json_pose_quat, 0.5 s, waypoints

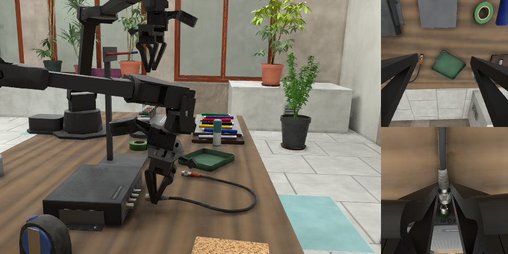R 444 -110 29, -24 -1 -97, 4 -100 0, 13. L 379 174 260, 0 2 -100, 1 100 2, 66. Camera 580 -752 313, -10 97 -22, 99 11 2
{"right": {"position": [0.444, -0.110, 0.029], "rotation": [0.001, 0.992, 0.021, -0.123], "gripper": 0.013}, "left": {"position": [0.379, 0.174, 0.260], "rotation": [0.000, -0.006, -1.000, -0.010], "gripper": 0.066}}

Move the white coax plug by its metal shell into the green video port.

{"right": {"position": [0.438, -0.106, 0.025], "rotation": [0.002, 0.992, 0.023, -0.126], "gripper": 0.008}, "left": {"rotation": [0.000, -0.006, -1.000, -0.011]}}
